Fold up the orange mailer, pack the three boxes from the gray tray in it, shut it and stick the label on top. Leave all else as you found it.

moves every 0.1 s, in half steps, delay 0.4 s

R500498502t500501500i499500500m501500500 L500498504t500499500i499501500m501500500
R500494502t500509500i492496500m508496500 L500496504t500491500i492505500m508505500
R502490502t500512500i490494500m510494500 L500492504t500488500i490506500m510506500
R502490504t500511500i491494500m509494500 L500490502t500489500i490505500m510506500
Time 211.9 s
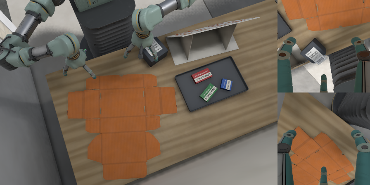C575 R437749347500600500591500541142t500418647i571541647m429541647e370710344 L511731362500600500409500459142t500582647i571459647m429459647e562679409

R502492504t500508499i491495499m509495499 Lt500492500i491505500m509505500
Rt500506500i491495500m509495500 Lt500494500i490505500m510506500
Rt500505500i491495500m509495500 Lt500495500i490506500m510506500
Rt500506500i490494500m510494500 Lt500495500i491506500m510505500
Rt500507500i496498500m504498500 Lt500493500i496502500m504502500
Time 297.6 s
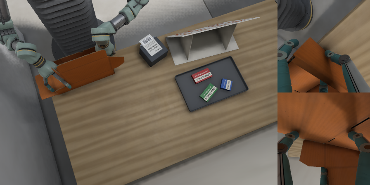C575 R407778336550578462583469546134t500425646i564537646m435537647e330764399 L464780376501600500599499514064t500510649i566463646m471483650e506727430

Rt500501500m501501500 Lt500486488
Ri516493497 Lt500479484i495503502
Lt500474482i494502502m501500500
L492502498500498502500t500475484
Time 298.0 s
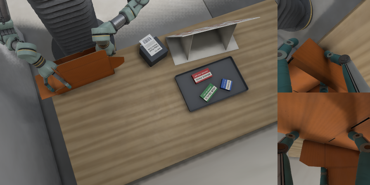C575 R407778336549578462584469545133t500425647i564537646m435537647e330764399 L464780376501600500599499514065t500511648i567464646m470484651e506728430

L494502500498496504500
L496500502498494506500e504514514
L498500502496492508500
Ri516493496 L498498504496492508500
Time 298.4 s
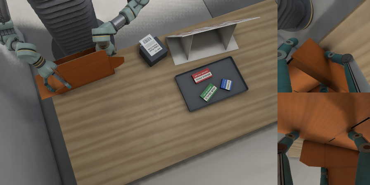C575 R407778336550578463583469546133t500425646i564537647m435537647e330764398 L464781376501600501599499514065t500510645i567463645m470483651e506728431

L500498504496492508500
L500498504498492508500
L502496504498492510500
L502496504498492510500
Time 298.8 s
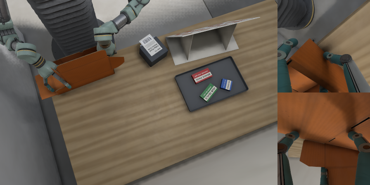C575 R407778336550578463583469545133t500425646i564537647m436537647e330764398 L465781377498600499598502518062t500506643i567462645m470482651e508729433

L502496504498492510500t500483487i495504502m502503499
Ri516493495 L502494502498492508500t500484488i495503502m503504499
Li496502502
Lt500487490i497501501m504506499
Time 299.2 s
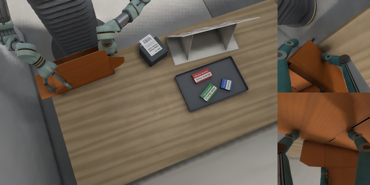C575 R407778336550578463583469545133t500425646i564537647m436537647e330764398 L466781378494600498597506523058t500500640i565463646m470482651e510730436

Ri516493496 Lt500488491
hold
Rt500500501
L496496498498500504500
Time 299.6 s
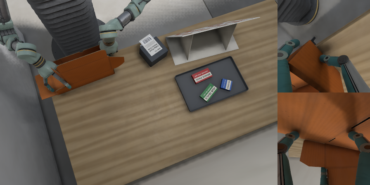C575 R407778336549578462584469545133t500426646i565537646m436537647e330764399 L467781379492600497596509526059t500497639i563463646m470481651e511730438

L496500498494502512500
L496502498492504520500
L496504498490506526500
Ri516493497 L496506498488506528500
L494510500490502522500
L494512500494500516500i499501500m503509499
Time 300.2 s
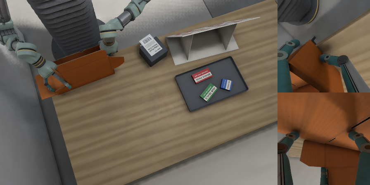C575 R407778336549578462584469545133t500426647i565537646m436537647e330764399 L467781379489599495596512525058t500497639i563463646m470481651e511732440

L494516502m504511499
L494518502i500501501
Rm499500500 L494522502
L494524504
